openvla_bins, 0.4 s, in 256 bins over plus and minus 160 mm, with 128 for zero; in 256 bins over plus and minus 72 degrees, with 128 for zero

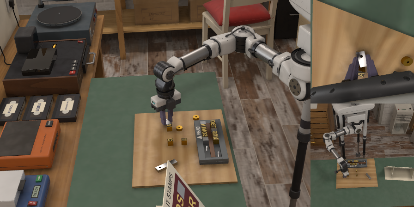R 47 67 1938, 5 83 55, 84 -33 42, 20. Base. Camera 1150, -5 -83 -55

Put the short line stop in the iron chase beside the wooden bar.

130 106 109 128 122 124 0 128 128 128
